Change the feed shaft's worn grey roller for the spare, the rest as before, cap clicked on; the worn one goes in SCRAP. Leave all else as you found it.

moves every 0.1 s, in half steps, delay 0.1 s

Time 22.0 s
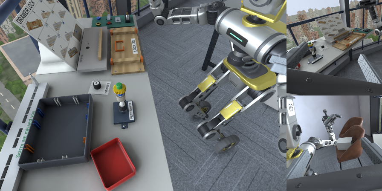C550 R528562441548507413412504452110e526624504 L583577337417507555553539575110e629645310

hold
B503500494
B511500480
B521499462
R496502502 B529499447
L496500502 B533498439
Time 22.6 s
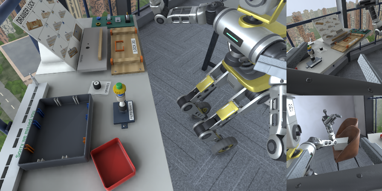C550 R523562448539507408408504461110e527624511 L567577340423507563560539570110e610645307

B533498440
L498500501 B529499448
B520499463
B509500482
L504498500
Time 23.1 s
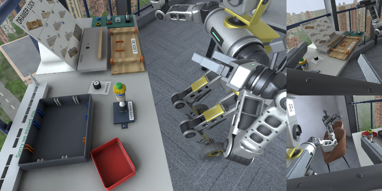C550 R514563460524507403403504476110e530624522 L540577347434507575571539559110e578645307

R503498496 L505500497
hold
hold
hold
L491500500501496497500
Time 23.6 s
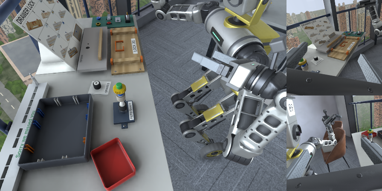C550 R515562460524507403403504476110e530624522 L542577346434507575571539559110e579645307

L482502500501490493500
L469504501501480486500
L458504502503474480500
L451506501505472479500
L451506501504470478500
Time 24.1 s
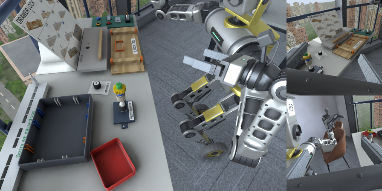C550 R515562460524507403403504476110e530624522 L533578346423515562563528572110e583640303

L453506500502470478500
L454504502502470478500
L453504500505470479500
L454504502503470480500
L458504502503474480500e533416476
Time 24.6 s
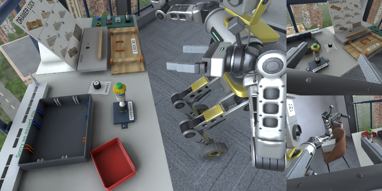C550 R515562460524507403403504476110e530624522 L520579347413531540546515588110e592623295

L463504499504476482500e509432486
L464506496504476482500e470454498
L460506496503474480500e434468508
L455506501503472480500
L454506504502470478500
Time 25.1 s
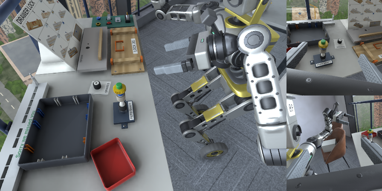C550 R515562460524507403403504476110e529624522 L509581347413545520525506597110e581611295

L456506503502470478500
L458506502502470478500
L458506502504470478500e442458531
L458506502504470478500e454452529
L462504500503472480500e465450528
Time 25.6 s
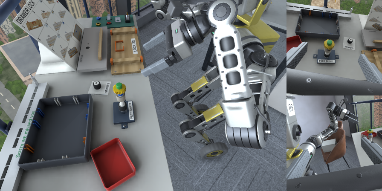C550 R515562460524507403403504476110e530624522 L498582347422562498498500600110e563601304

L467504502502476483500e472460524
L474502502502482487500e481466519
L483504502500488491500e490474512
L491502500500492496500e497484506
hold
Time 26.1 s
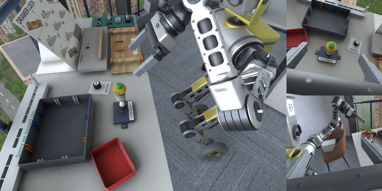C550 R515562460524507403403504476110e530624522 L492583348430571487483500598110e558592309

hold
hold
L495508498502502495500
L486516496503500489500e499494503
L475526495503500480500e495486507
L468534495505500475460e490482512
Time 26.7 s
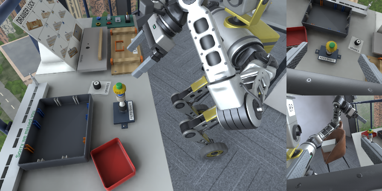C550 R515562460524507403403504476110e530624522 L489585347434575488482500598110e558591309

L462540493505500470460e485476519
L461542491506500469460e479478525
L468542492506500472470e480486522
L477544494504500478500e483490518
L484550495502500487500e493506504
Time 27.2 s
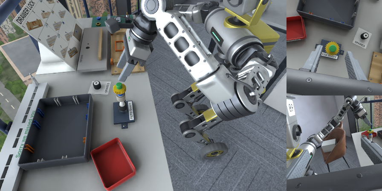C550 R515562460524507403403504476110e530624522 L480596345456590492482500598040e553586315

L489554497
L495544498
L500526500500500500500
L501512502
L500506500
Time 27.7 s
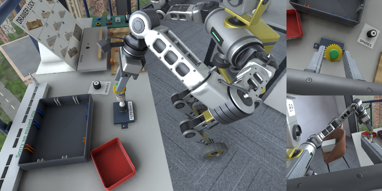C550 R515562460524507403403504476110e530624522 L479607345460591493483500598040e553590313

hold
hold
L500500500500500500460
hold
hold
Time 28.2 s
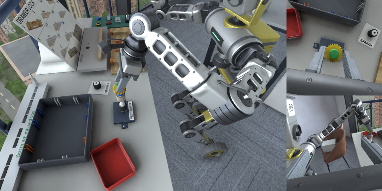C550 R515562460524507403403504476110e530624522 L478607345460591493482500598019e553591313

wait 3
L500492500
L500484500499500503500
L500474500498500505500
L500464500499500507500
L500472500
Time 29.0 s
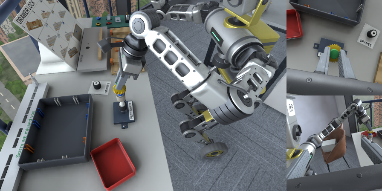C550 R515562460524507403403504476110e530624522 L479604345458590492482500598019e554589313

L500474500501500497500
L500476500
L500480500500500496500
hold
hold
